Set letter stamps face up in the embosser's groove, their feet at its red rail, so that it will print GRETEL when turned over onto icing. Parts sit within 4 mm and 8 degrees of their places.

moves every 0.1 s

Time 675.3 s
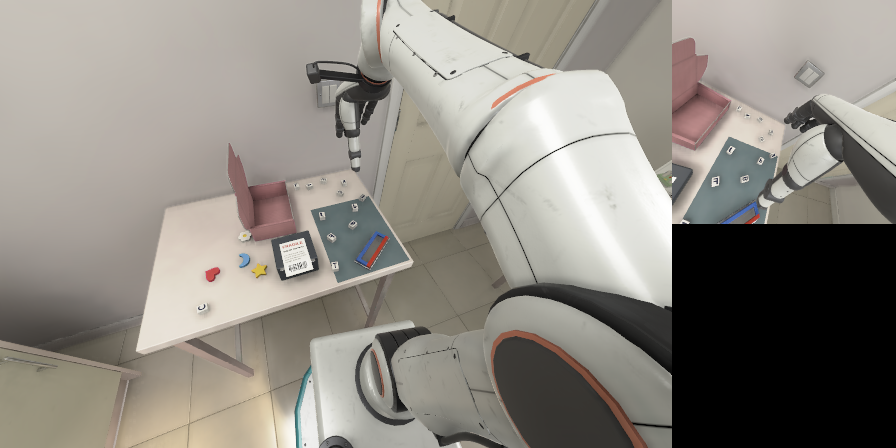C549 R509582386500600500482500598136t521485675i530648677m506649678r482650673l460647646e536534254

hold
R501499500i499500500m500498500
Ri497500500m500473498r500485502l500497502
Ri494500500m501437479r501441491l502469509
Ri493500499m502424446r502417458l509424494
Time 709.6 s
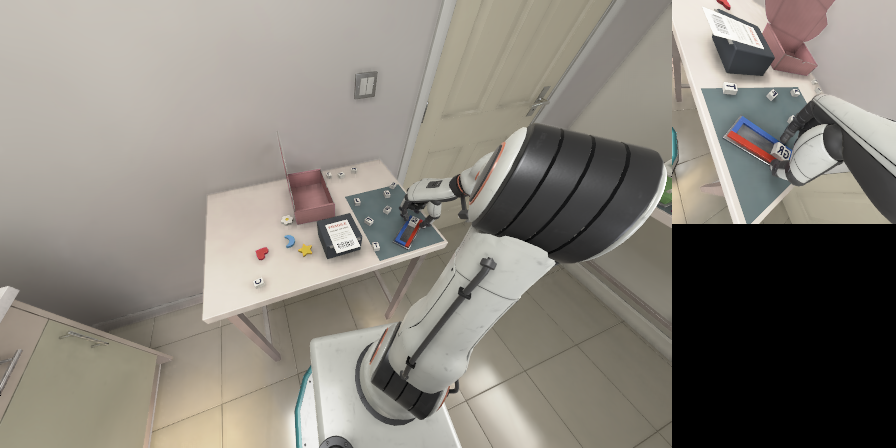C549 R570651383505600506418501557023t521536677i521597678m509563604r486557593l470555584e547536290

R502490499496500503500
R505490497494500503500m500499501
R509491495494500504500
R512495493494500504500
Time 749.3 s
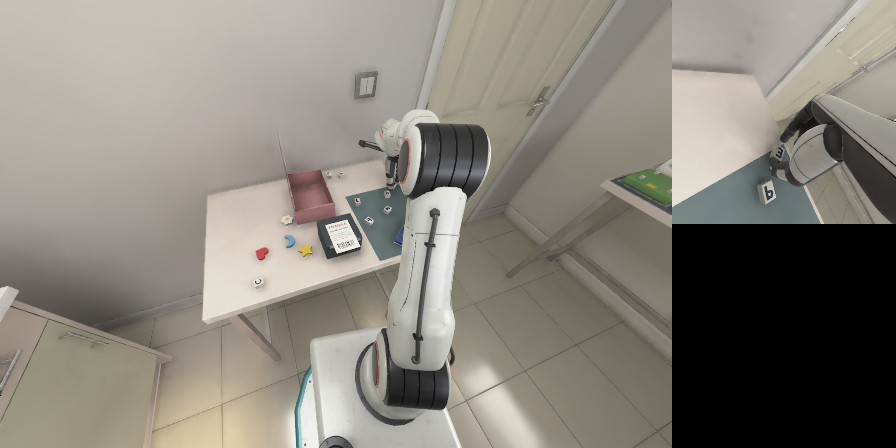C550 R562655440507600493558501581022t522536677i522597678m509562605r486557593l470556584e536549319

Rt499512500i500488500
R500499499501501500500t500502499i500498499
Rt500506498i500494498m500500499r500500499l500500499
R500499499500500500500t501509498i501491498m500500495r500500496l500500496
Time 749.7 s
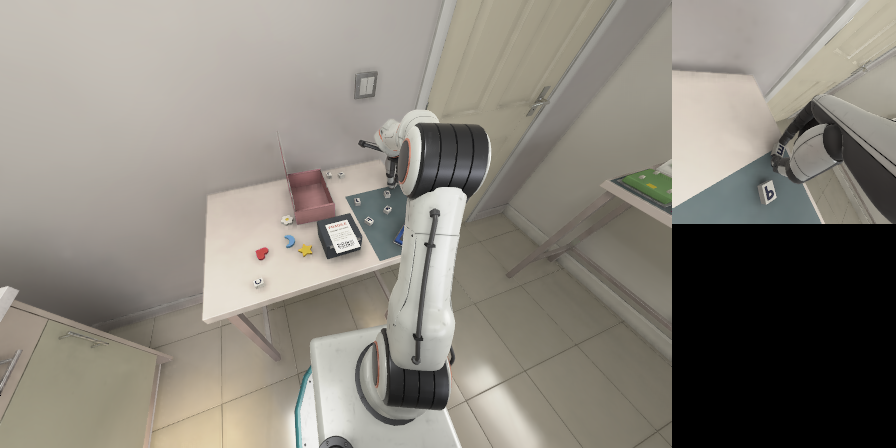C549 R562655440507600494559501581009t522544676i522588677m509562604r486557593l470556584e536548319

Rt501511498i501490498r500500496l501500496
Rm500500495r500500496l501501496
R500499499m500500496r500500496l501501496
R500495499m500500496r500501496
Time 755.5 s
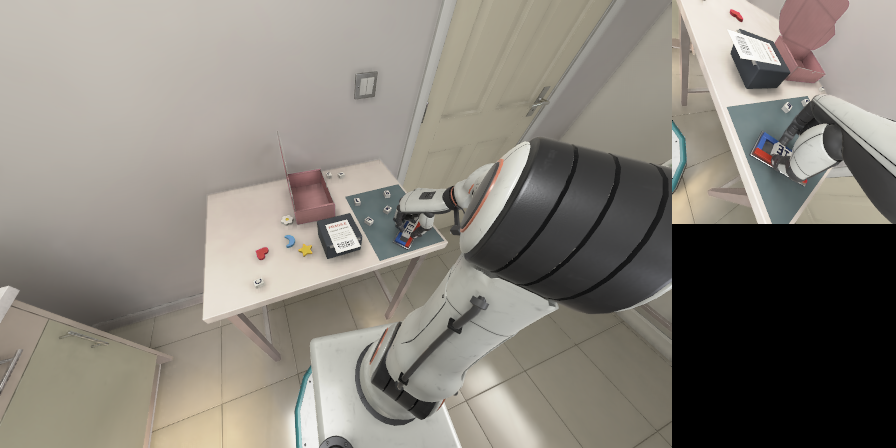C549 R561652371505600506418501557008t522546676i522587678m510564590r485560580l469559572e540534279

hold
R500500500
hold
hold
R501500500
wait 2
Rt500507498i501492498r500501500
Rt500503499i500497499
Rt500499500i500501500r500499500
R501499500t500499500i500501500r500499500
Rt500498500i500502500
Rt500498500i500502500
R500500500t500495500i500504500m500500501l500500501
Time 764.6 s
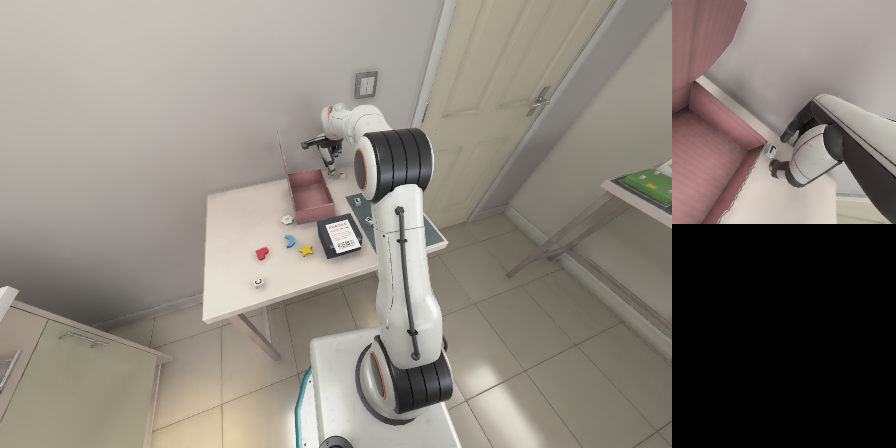C550 R493647454513599504466501594023t521535676i521598678m509562606r486557594l469555585e521553324

R500518501500501500500
R501517500
R501512500
R501508500
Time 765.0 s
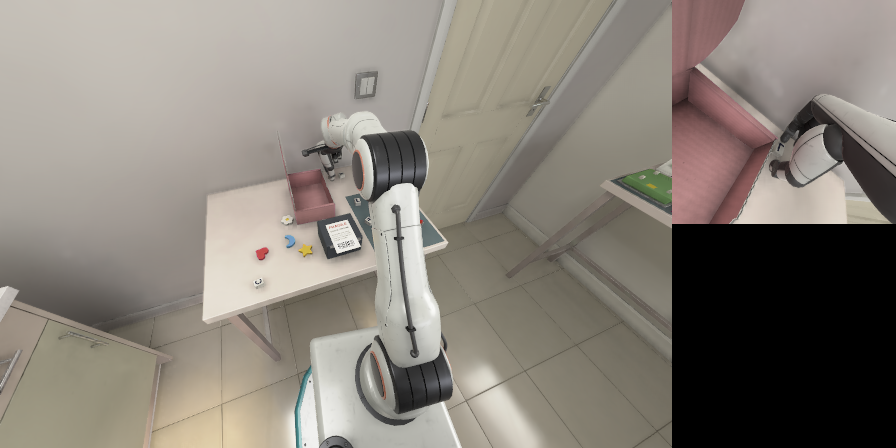C550 R493654454514599503467501594023t521535676i521598678m509562606r486557594l469555585e521555326

R501503499
R500500499
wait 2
R501499499i500499500
Rt500506500i500493500
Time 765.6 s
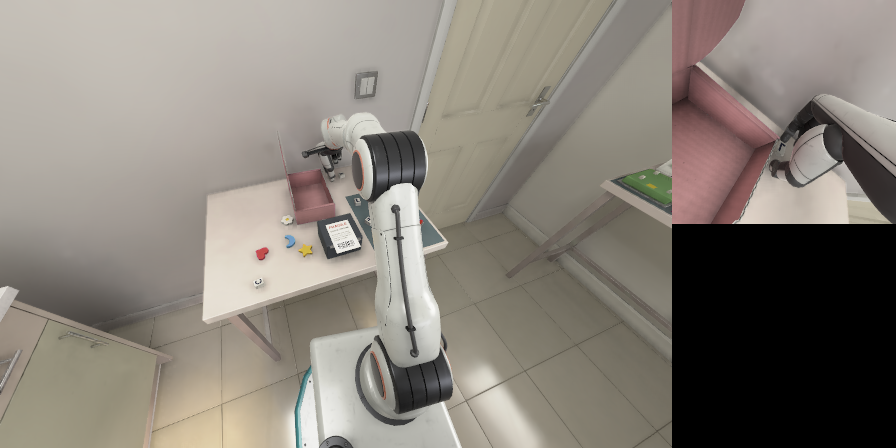C550 R493655454514599503467501594023t521535676i521598678m509562606r486557594l469555585e521556327

Rt500511500i501489500
Rt500511500i501488500
Rt500505500i500495500
Rt500498500
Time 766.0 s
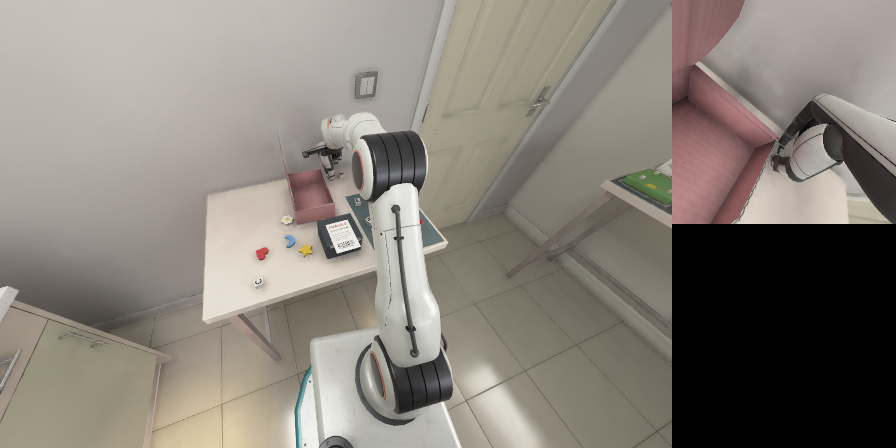C550 R493655454514599504467501594009t522544677i522588679m509561606r486557594l469555585e521556327

Rt500502499i500496498m500500498r500500498l501500499
Rt501507498i501492498m500499495r500500496l501501496
Rt501510497i501492497r500500496
Ri501493498m500500495r500500496l501501496
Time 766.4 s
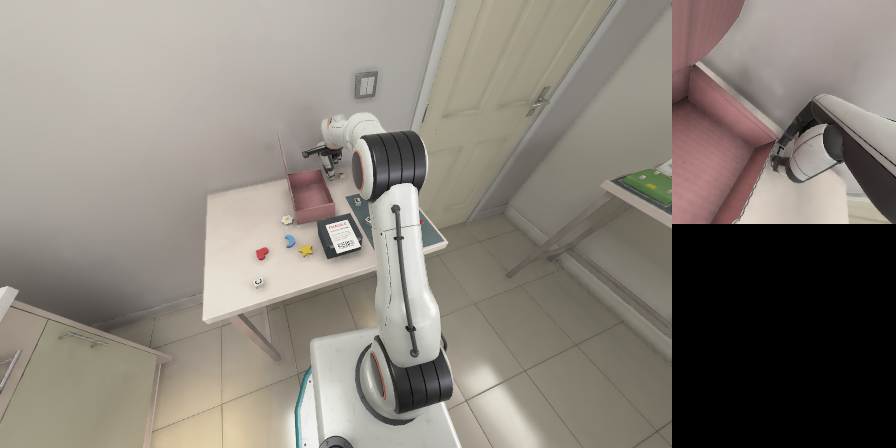C550 R493655454514599504467501594008t522544676i522586678m509561602r486557590l470556582e521556327

Rt500510498i501492498m500500495r500500496l501501496
Ri501491498r500500496
Rm500500496r500501496l500501497
Rt501509498m500500496r500501496l500501497
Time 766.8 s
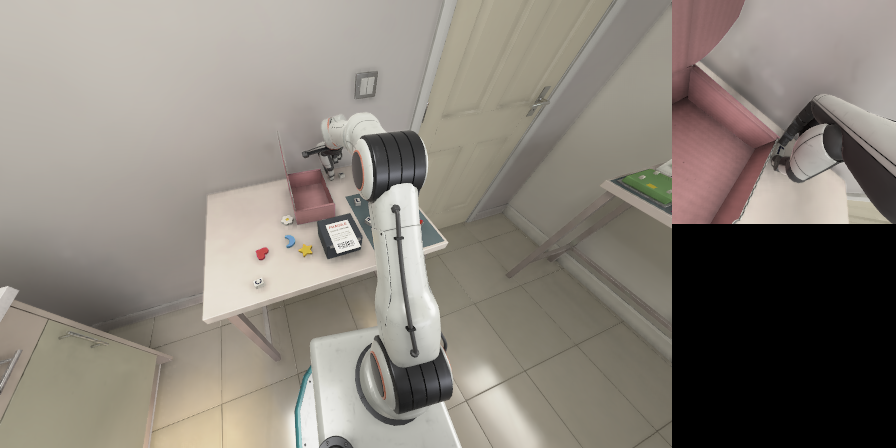C550 R493655454514599504467501594008t521545676i522586678m509561597r486558586l470557577e521556327

R501496499
R501493499m500500496r499501496l500501497
R503489498500502500500
R505487495499504500500m500501497r499502497l500501498
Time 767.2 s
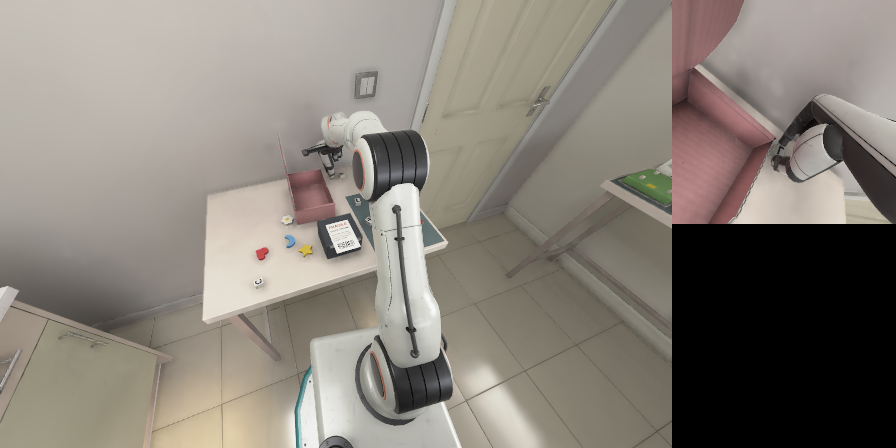C550 R494652454514599503468501595008t521545676i522586678m509562592r486559581l469559574e521555326

R512486490498509500500
R519486484498516500500m500502498r500502499
R525488477497522500500
R530491471497527500500
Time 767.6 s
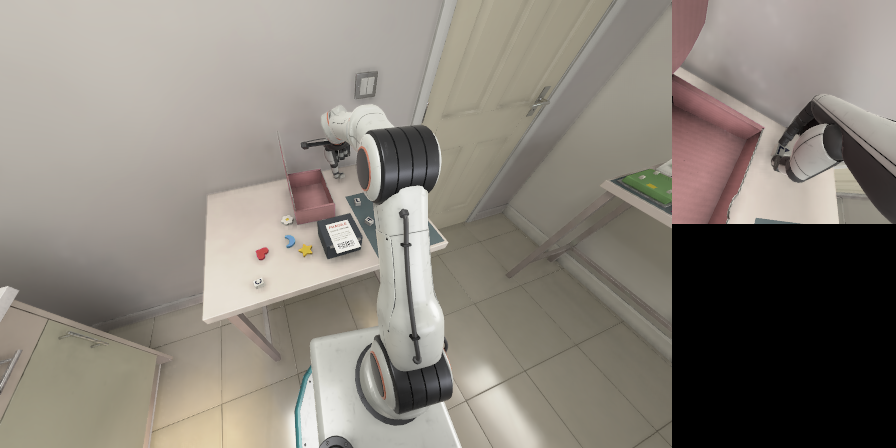C550 R501647447512599497490504599009t521545676i522586678m510564589r486560580l469559573e522550320

R532493468497528499500
R531492467498529499500
R529491466498529499500
R529491464498529498500
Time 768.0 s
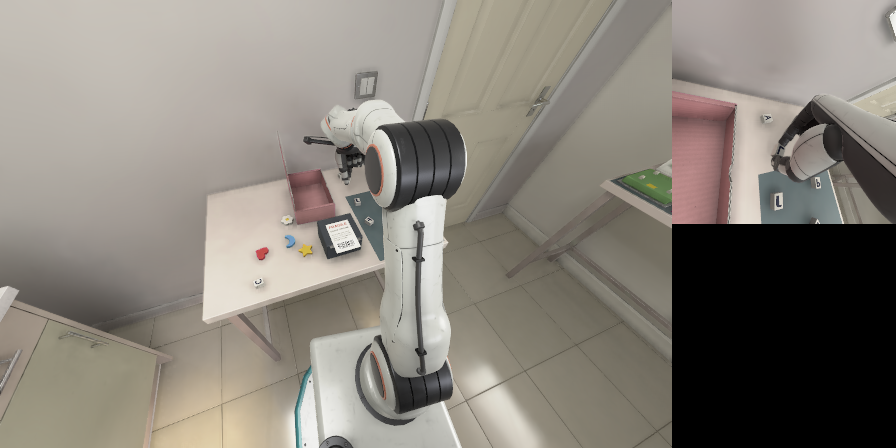C549 R514644433508599491533506594009t521545676i522586678m510564589r486561580l469559573e524544310

R528492464498529497500
R527492463499530497500
R527494463499529498500
R527496462498529498500
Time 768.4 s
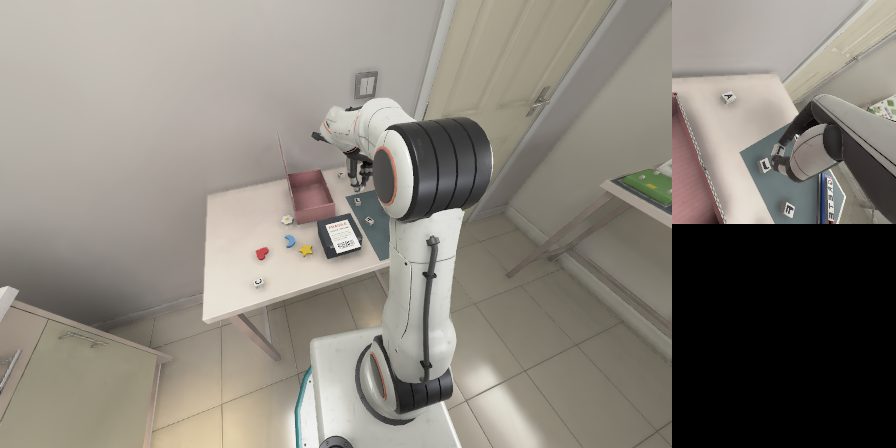C549 R525640417504599488570505571009t521545676i522586678m510564589r486561580l469559573e525540302

R527498462498529497500
R527499461498530497500
R527501461498529498500
R527502461498529498500
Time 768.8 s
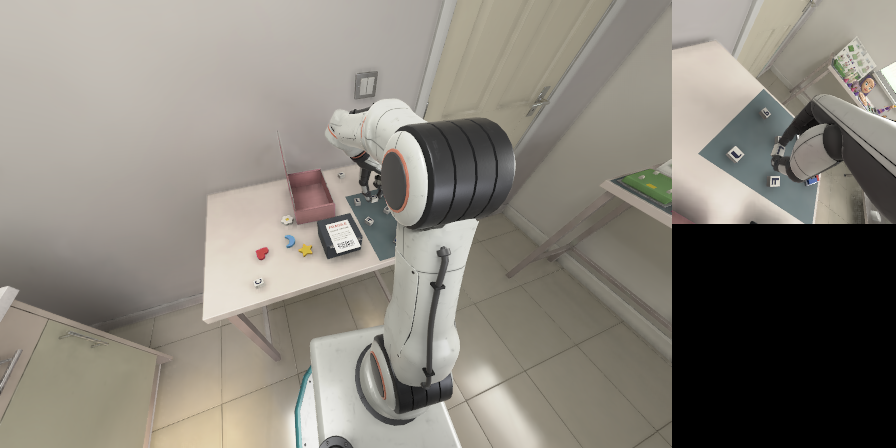C549 R537640400501599487594504534009t521545676i522586678m510564589r486561580l469559573e527538298

R526502461498529498500
R526502461498529498500
R527500461498530499500
R525499462498529499500
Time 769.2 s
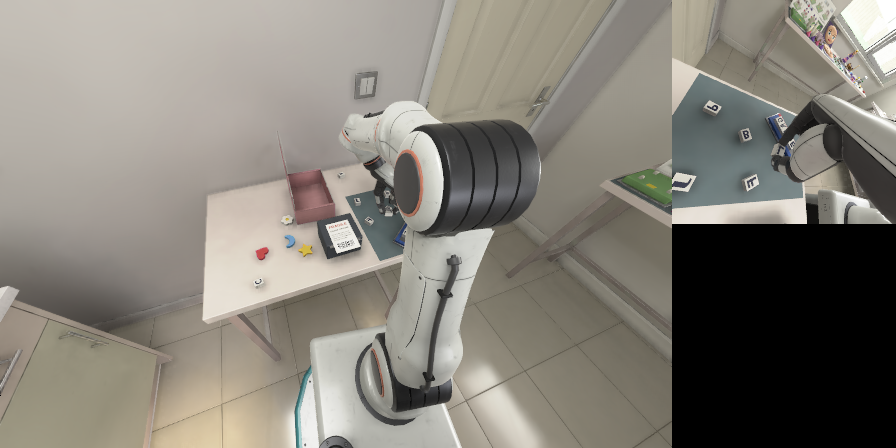C549 R548641384496599488599503490009t521545676i522586678m510564589r486561580l469559573e530537295

R524499463498528499500
R524500464497528499500
R520503471497523499500
R513507480498515499500
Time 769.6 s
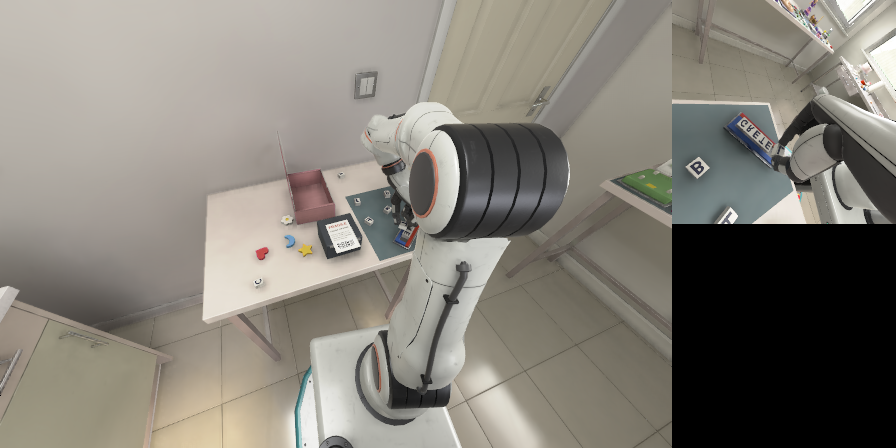C549 R557641370492599489588502452009t521545676i522586678m510564589r486561580l469559573e533536293

R507510487498509499500
R504511493499505499500
R502510496499503500500
R501508498
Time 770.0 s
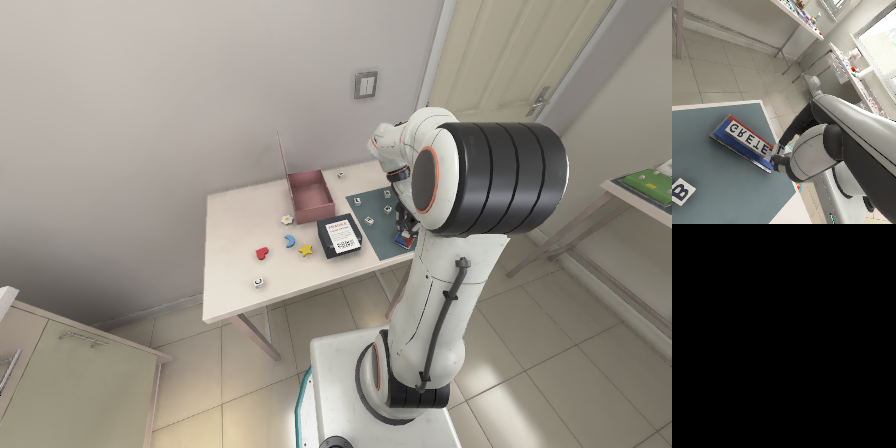C549 R559645366492599489583501444009t521545676i522586678m510564589r486561580l469559573e533537294

hold
R500501499
hold
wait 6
R500500500
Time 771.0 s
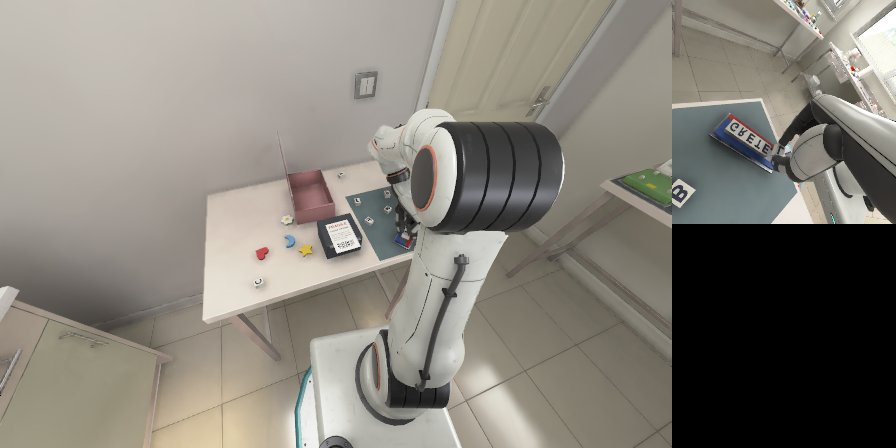C549 R559647366491599488583500444009t521545676i522586678m510564589r486561580l469559573e533537295

R500501500500501500500
R500503500
R500505500500501500500
R500505500
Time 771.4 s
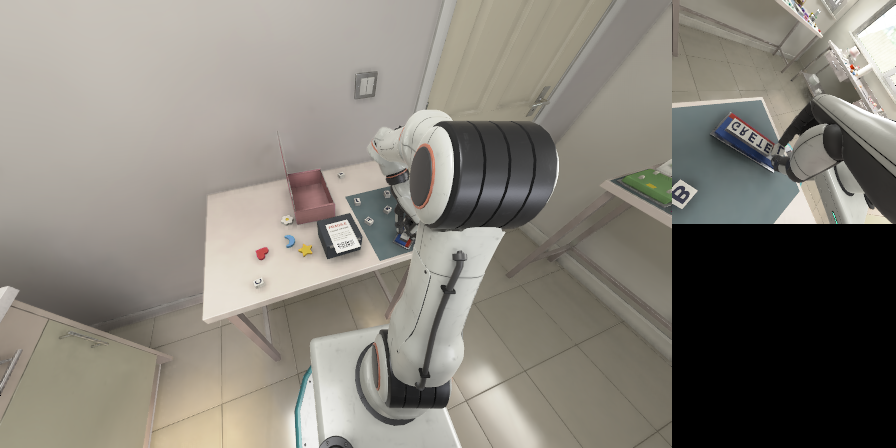C549 R559648366491599488582500443009t521545676i522586678m510564589r486561580l469559573e533537296

R501504501
R502504501
R502504501
R501504500
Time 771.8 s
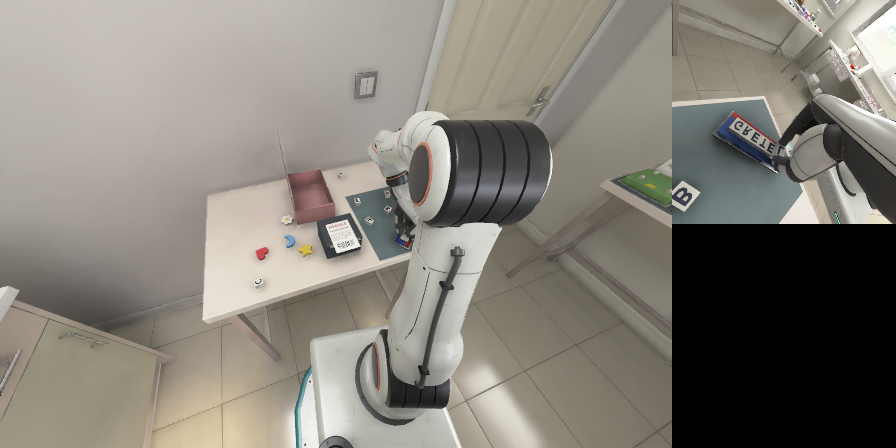C549 R560650367491599488582500443009t521545676i522587678m510564589r486561580l469559573e534538298

R500504500
R500504500
R501503500
hold
R501500500
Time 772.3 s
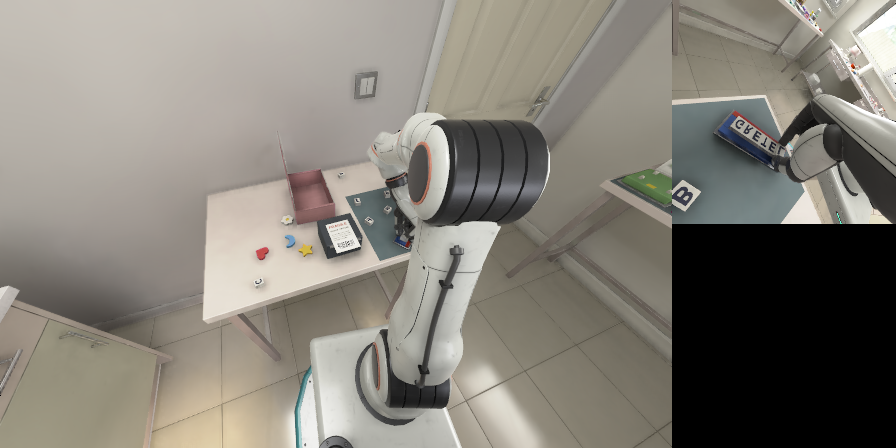C549 R559651367491599488582500443009t521545676i522586678m510564589r486561580l469559573e534538299

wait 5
Rt503514496i502487496
R501501500t504519494i503482494
hold
R501502499t503520494i503481493
hold
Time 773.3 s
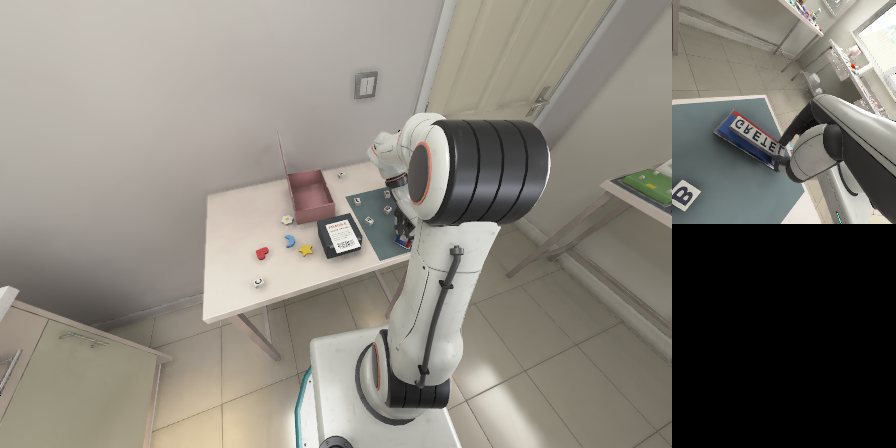C549 R559651367491599488582500443008t521545676i522586678m510564589r486561580l469559573e534538298

Rt503519495i503481494
R501502500
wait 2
R501501500t502511497i502489497
R501500500t500501500i500499500
Rt500499500i500501500
R501500500t500499500i500501500
Rt501498500i500502500
Rt501498500i500502500
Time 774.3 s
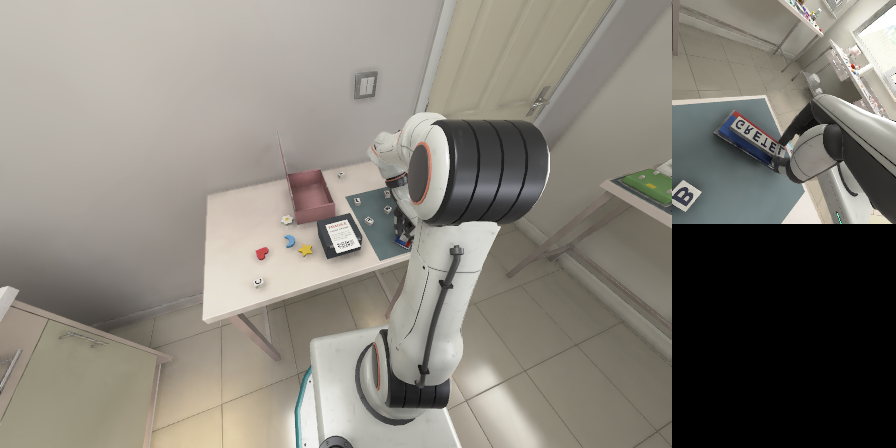C549 R559651367491599488582500443012t520542677i522588678m510564589r486561580l469559573e534538298

Rt501494500i500507500m500500503r500498503l500499502
Rt500495500i499506500m500498510r500499505l500499505
Rt500498500m500499507r500499505l500498505
Rm500497507r500498509l502496505
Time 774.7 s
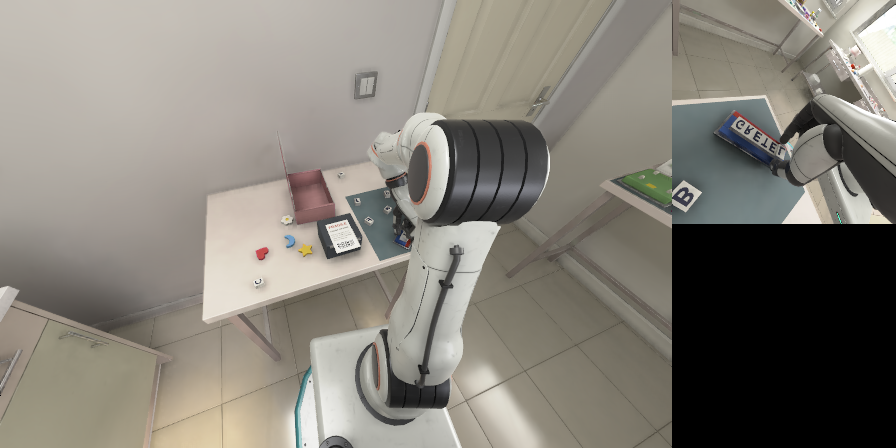C549 R559651367491599488582500443020t521537677i521595678m510562597r486559584l469558577e534538298

Rm499498505r500498507l501497505
Rm499498505r500499507l501499506
Rm499500503r500500503
Rm500501503r500500502
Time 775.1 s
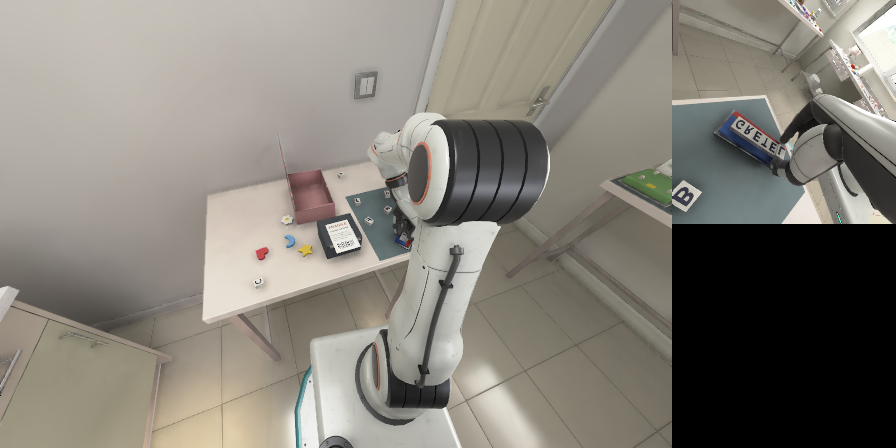C549 R559651367491599488582500443018t521538677i521595678m509559602r486557593l470555584e533538298

R499498499501500499500t500497500i500503500
R499496499502500499500
R498492499504500498500m500502502
R497489500506500496500
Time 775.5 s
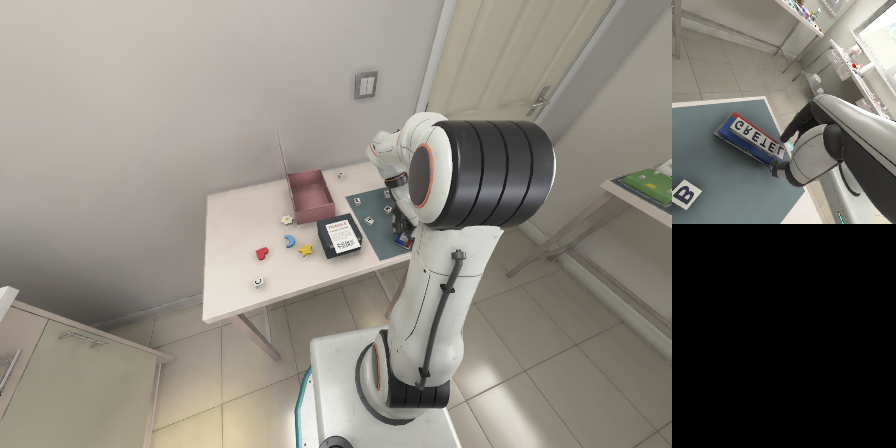C549 R559650367493599491582501443023t521535677i521598678m509561604r486557594l470555584e533537296

R493489501507500495500
R488492503507500495500
R486496504507500495500
R485499504508500495500
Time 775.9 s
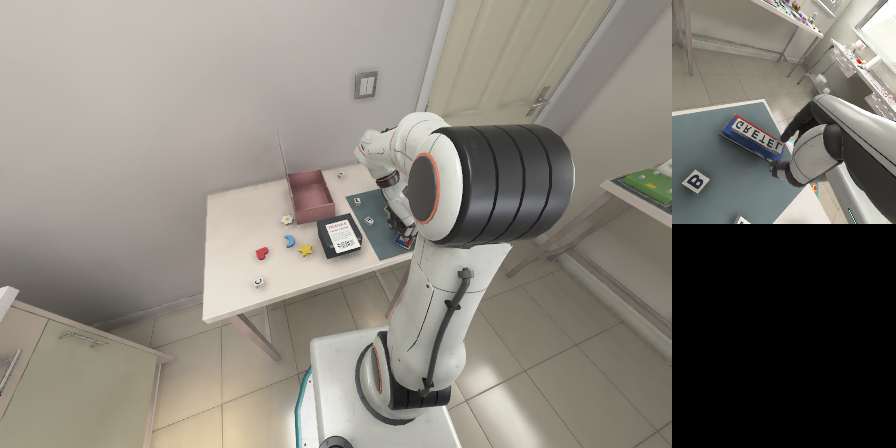C549 R555647369501600502582500443024t521535677i521599678m509562605r486557594l470555584e531536291

R488501503507500495500
R494503501505500497500
R498504500503500499500
R500504499
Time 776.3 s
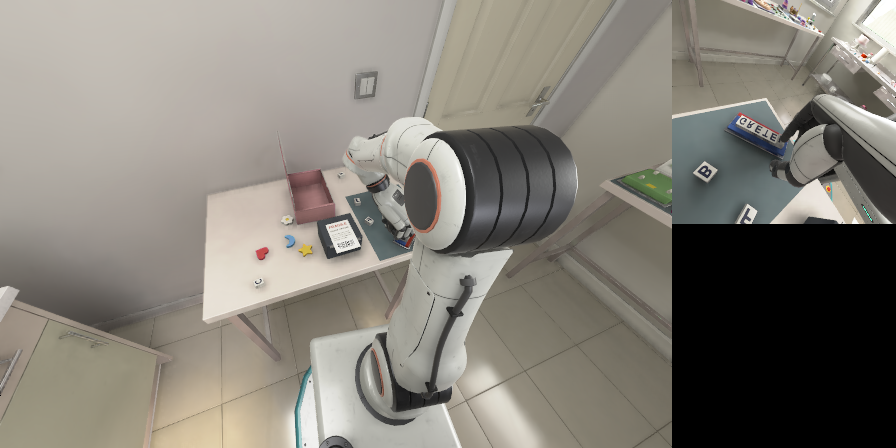C549 R552648371507599510582500443024t521535677i521599678m509562605r486557594l470555584e530535289

R500506499i500499500
R500509499
R500509498
R500510498i500499499
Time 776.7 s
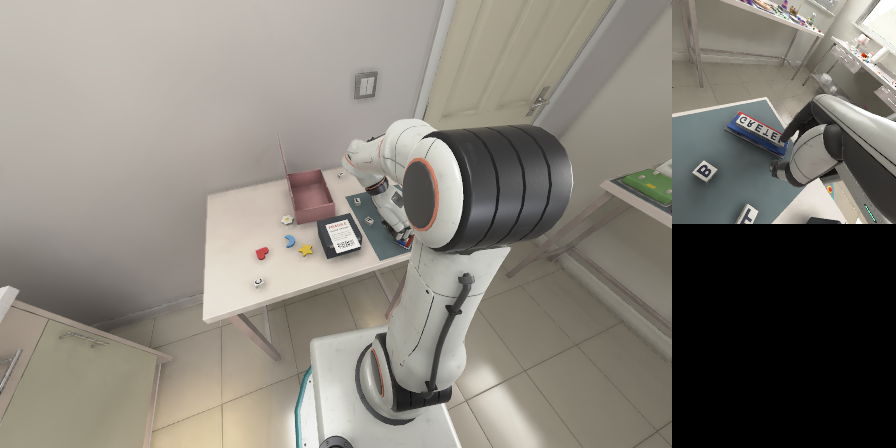C549 R552649370508599510582500443023t521535677i522598678m509562605r486557594l470555584e530535290

R500511498
R499514498
R499514498i499501501
hold
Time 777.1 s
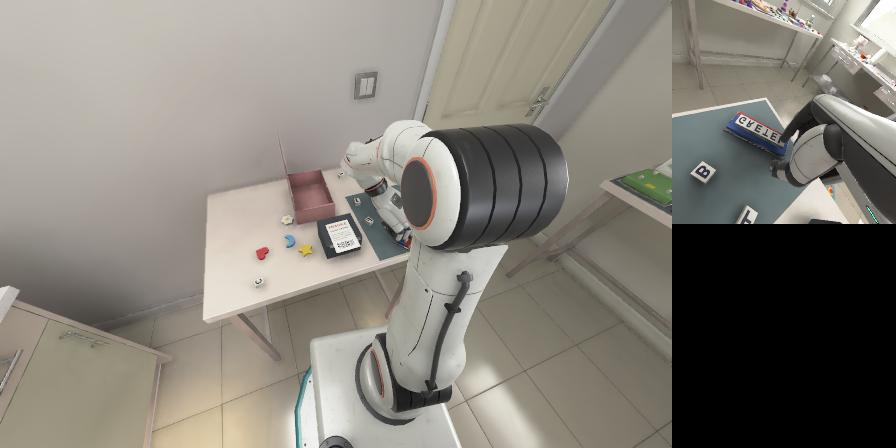C549 R552650370509599510582498443023t521535677i522597676m509562606r486557594l470555584e530535291

Ri498502502
hold
Ri498503503
R500510498t500492500i498511502
R501503498t500488500i498518502
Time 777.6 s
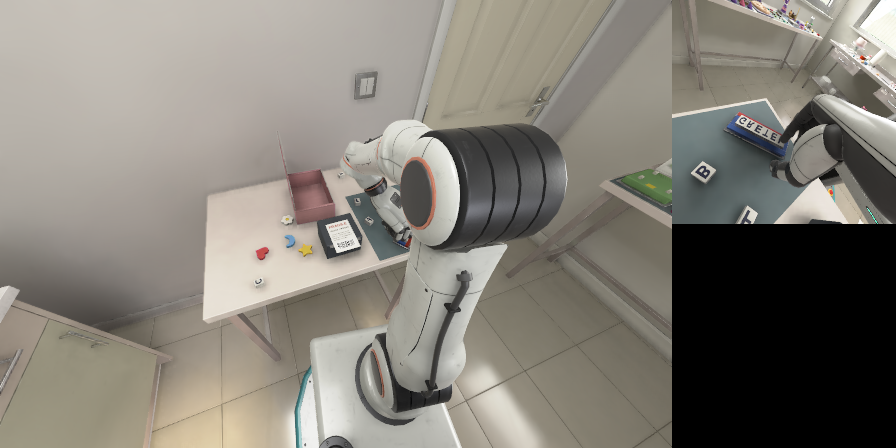C549 R552649370509599510582498443024t521533677i522596678m509562605r486557594l470555584e530535291

R502498498i499521501
R502494498i499520501
R501487500i501503499
R498481501i501494499
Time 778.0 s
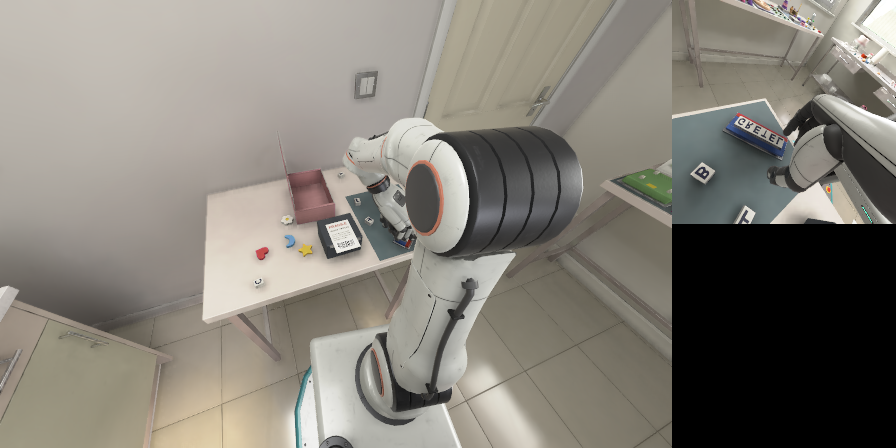C549 R552646370507599510582500443045t521523677i521617679m509562606r486557594l470555584e530535288

R494478503500500500500i501492499
R490476507500501499500
R488476509
R489478508500500499500
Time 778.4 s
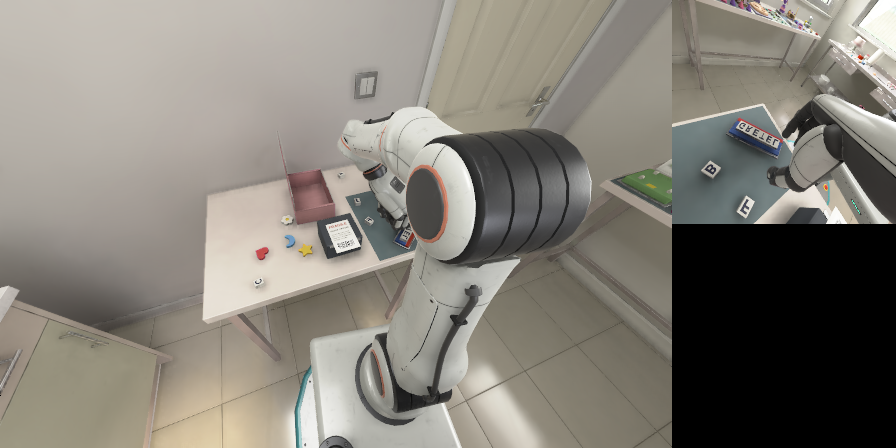C549 R548636372508599510582500442041t521523676i521610678m509562606r486557594l470555584e530535286

R489478507500499498500
R490477506
R492482505
R496492503
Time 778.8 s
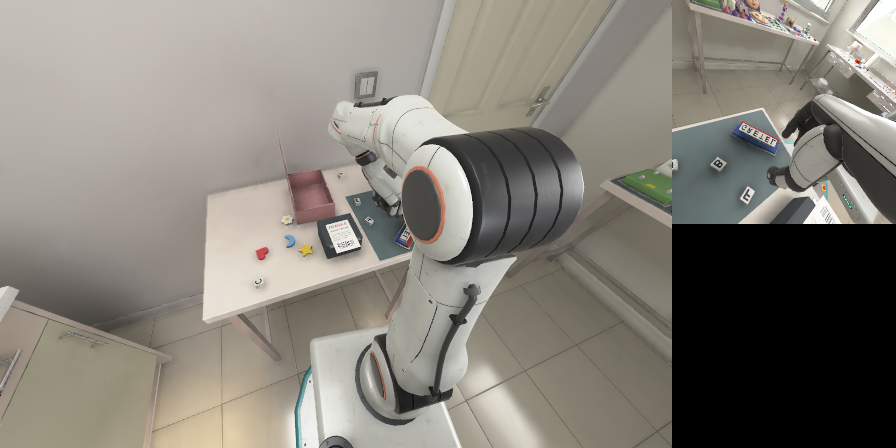C549 R544627375509599511582498443041t521523676i522610678m509562606r486557594l470555584e529535287

R499500501
R500502500
hold
hold
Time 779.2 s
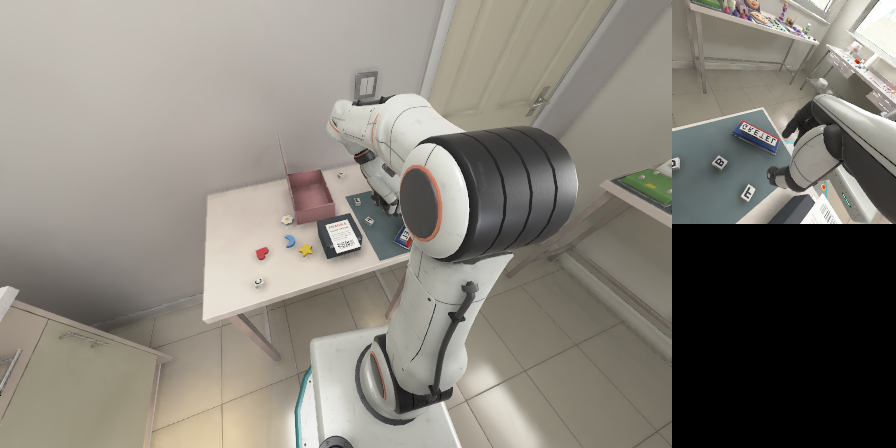C549 R544627376509599510582498443041t521523676i522610678m509562606r486557594l470555584e529535287

hold
hold
hold
hold
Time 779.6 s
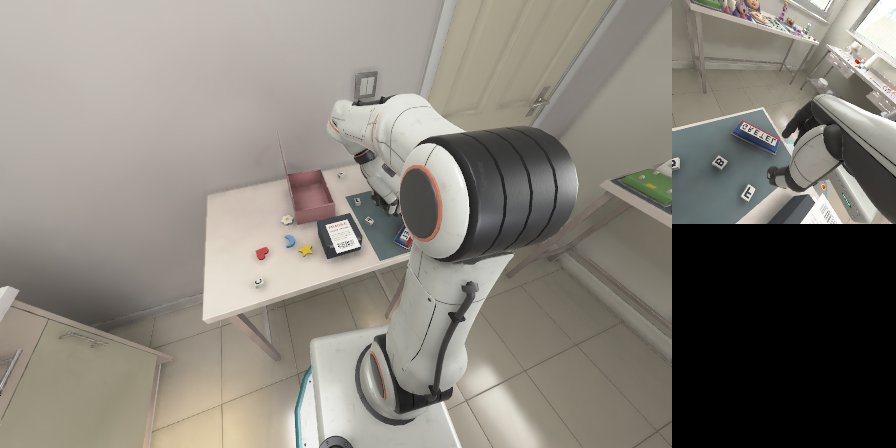C549 R544627376509599510582498443041t521523676i522610678m509562606r486557594l470555584e529535287

hold
hold
hold
hold
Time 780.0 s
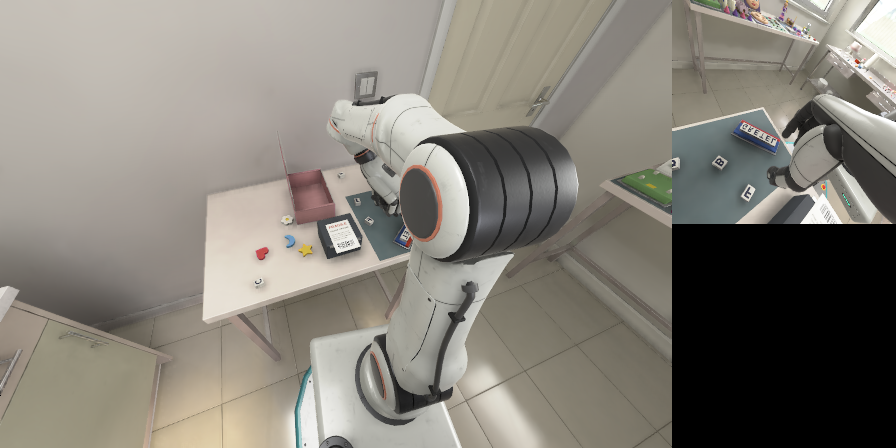C549 R544627376509599510582498443041t521523676i522610678m509562606r486557594l470555584e529535287

done
